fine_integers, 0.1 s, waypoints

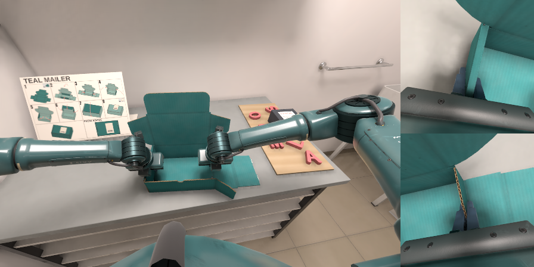R 479 -116 873, 42 -4 -91, -8 -100 0, 2. L 495 114 866, 40 -3 -92, -8 -100 0, 9. Base. Head -9 41. Camera 109 -13 1361, 75 -11 -66, -15 -99 0
47879,-11598,87336,30464,-1268,6660,221,49547,11368,86583,30595,-1241,6365,937,0,0,0,-1509,7197

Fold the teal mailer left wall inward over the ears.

48069,-11493,87231,30519,-1090,6462,0,49382,11597,84196,30677,-1210,6321,1431,27,-22,-2,-1464,7198
